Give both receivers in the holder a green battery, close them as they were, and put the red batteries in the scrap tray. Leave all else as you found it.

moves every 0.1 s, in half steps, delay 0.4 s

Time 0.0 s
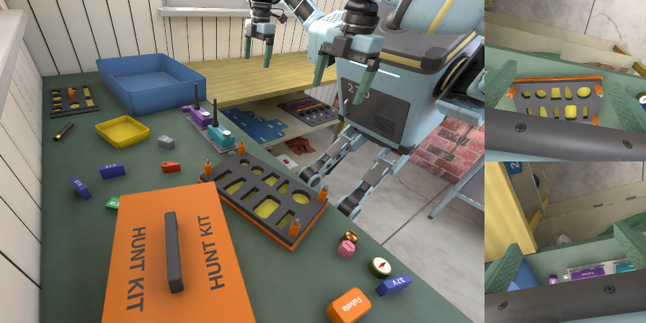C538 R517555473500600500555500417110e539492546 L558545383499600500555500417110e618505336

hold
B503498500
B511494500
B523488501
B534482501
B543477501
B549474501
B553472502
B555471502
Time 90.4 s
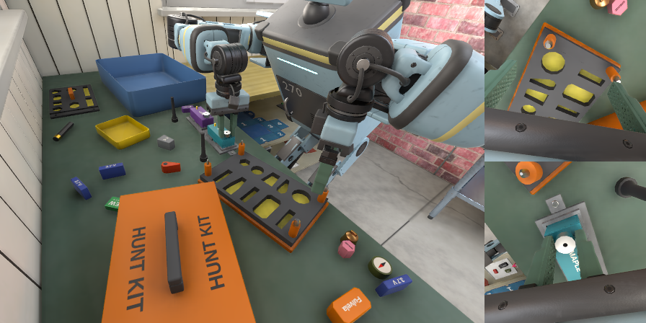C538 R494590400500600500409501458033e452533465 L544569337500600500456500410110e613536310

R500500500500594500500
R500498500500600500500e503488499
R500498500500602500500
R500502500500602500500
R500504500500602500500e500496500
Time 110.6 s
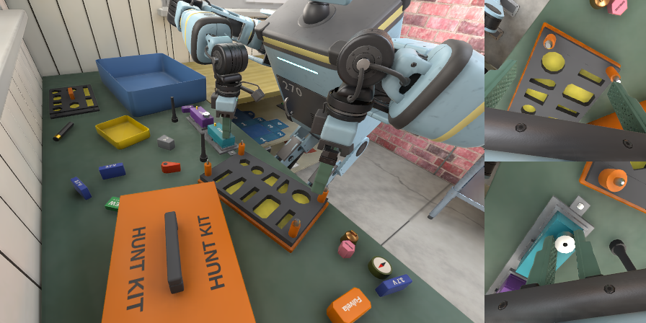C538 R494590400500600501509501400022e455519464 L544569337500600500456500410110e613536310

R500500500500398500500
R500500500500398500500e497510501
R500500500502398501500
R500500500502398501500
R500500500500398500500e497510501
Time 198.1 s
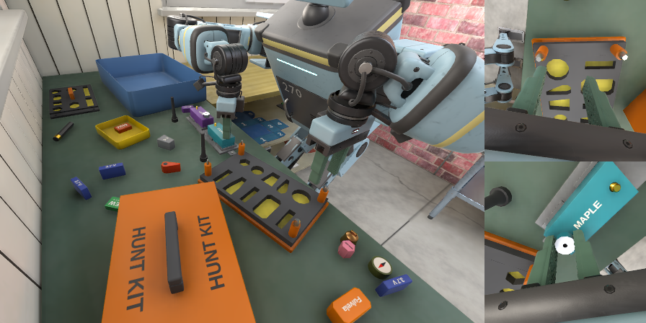C538 R494590400500600500526500597021e452533465 L544570335500600500417500444045e613537310

R500500500500604500500
R500500500500604500500
R500500500500604500500e503488497
R500500500500604500500
R500500500500602500500
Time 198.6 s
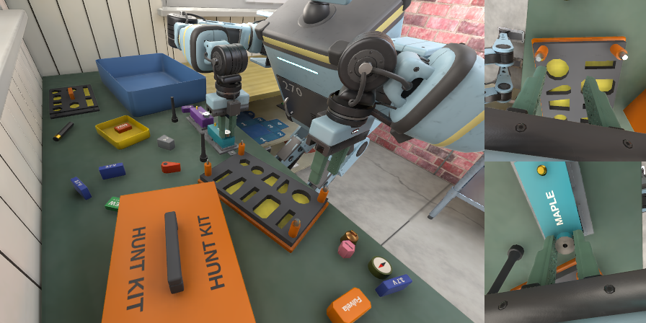C538 R494590400500600501595500532021e452531465 L544570335500600500417500444045e613537310

R499500502502602501500
R499500502500604500500e503488497
R500500500500604500500 Le498506499
R500500500500604500500
R500500500500604500500e501488498
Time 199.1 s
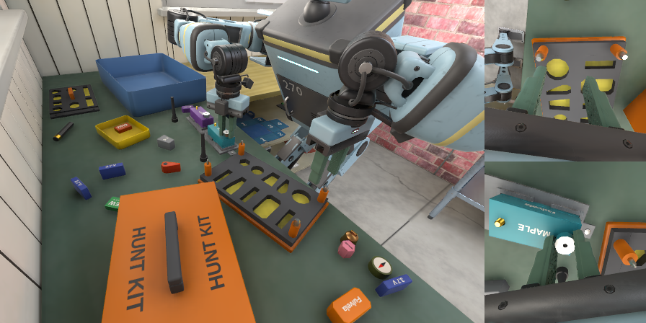C538 R494590400500600500579500438021e453530465 L544570335500600500417500444045e614537310

R500500500500602500500
R500500500500604500500
R500500500500604500500
R500500500500580500500
R500500500500538500500e503488499
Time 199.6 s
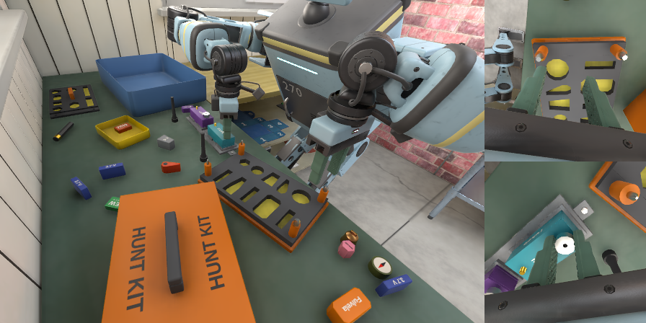C538 R494590400501600500492500400021e453527465 L544570335500600500417500444045e613538310

hold
hold
hold
R500500500500500500512
hold
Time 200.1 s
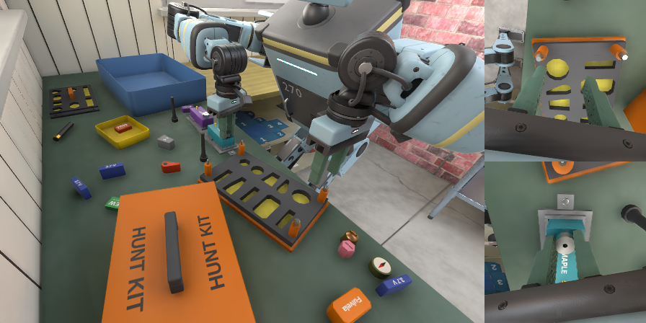C538 R494590400501600500432501427021e453525465 L544569335500600500417500444045e613537310

hold
hold
R500500500500476500500
R500500500500434500500
R500500500500406500500
